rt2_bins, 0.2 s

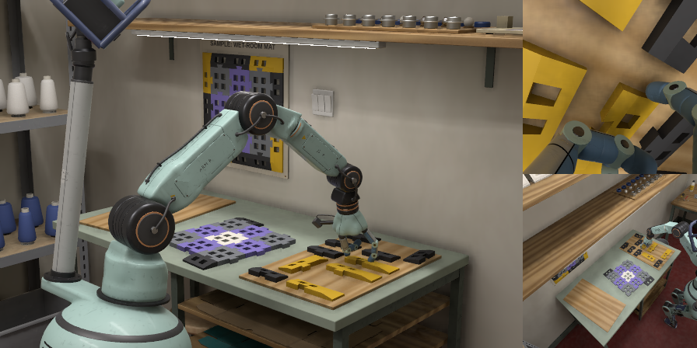R 589 -137 26, 21 0 -98, 98 -1 21, 64, tips 0 29 103, 40 23 147, -40 23 147. Base. Camera -1078 -1336 749, 71 66 -23, 68 -73 0

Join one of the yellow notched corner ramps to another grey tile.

0 128 128 125 128 128 128 139 128 128 128 128 128 128 128 128 128 128 128 128
